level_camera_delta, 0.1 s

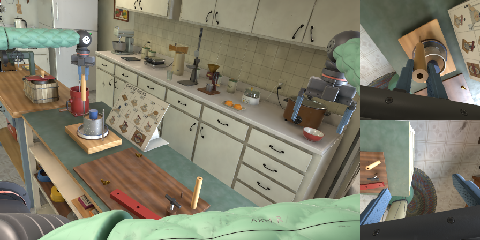R 435 234 640, 0 100 0, 88 0 -48, 110. L -476 417 1320, 1 100 0, 100 -1 8, 23. Base. Camera 749, 6 41 91, 99 -15 0

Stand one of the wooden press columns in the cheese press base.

R500500500500500500500 L500502500500500500477 B500500500
